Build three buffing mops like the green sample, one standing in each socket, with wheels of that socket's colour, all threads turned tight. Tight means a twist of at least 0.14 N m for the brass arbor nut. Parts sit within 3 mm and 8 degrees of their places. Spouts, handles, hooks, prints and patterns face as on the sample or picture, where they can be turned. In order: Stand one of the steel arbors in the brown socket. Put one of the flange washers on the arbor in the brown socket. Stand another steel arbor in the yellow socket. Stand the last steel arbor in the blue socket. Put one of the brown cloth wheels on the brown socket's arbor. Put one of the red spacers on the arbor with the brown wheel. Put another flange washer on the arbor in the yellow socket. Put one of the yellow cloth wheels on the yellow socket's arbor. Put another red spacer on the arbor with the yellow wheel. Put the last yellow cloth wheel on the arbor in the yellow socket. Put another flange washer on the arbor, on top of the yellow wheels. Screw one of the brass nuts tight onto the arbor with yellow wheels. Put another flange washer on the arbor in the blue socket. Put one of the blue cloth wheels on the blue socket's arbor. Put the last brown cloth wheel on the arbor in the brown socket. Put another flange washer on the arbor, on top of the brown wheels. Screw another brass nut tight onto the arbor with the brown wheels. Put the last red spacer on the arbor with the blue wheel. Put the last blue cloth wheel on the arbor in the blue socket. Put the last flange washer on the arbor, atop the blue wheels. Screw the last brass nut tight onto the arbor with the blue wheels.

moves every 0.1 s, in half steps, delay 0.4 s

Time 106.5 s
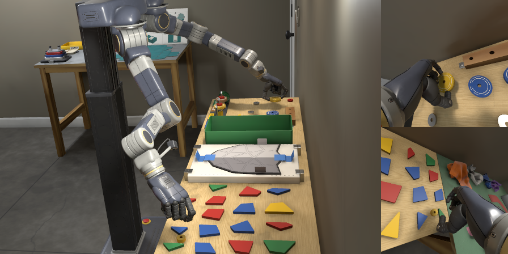C523 R478680516500600500573500432024t516520606i517574608m506544574r490540566l478539560e466636606 L582686765502600491401500485033t515486611i516421611m506456564r490459557l478458551e497608809

L402470477498526502500
L400468477500526502500
L400468477500524500500
L402470477500524500500e451460521
L404472476500526502500e458454518
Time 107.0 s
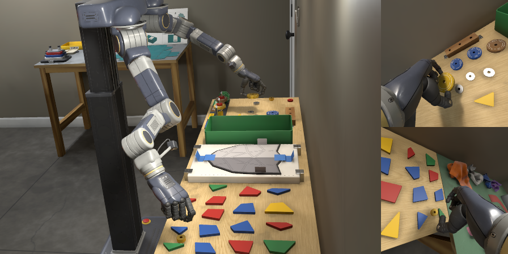C523 R478680516500600500573500432024t516520606i517574608m506544574r490540566l478539560e466637606 L555678759500600491400501509033t515486611i516421611m506455563r490458556l478458551e480603820

L415478479498522502500e462462513
L428486482498518502500e467474508
L447504489500512502500
L466518494500508500500
L483514497
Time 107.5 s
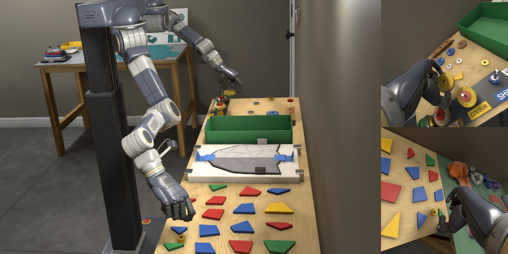C523 R478680516500600500573500432024t516520606i517574608m506544574r490540566l478539560e466637606 L528669752498600492405500532033t515486611i516421611m506455563r490458556l478458551e465593827

hold
hold
hold
L498500500
L498502502
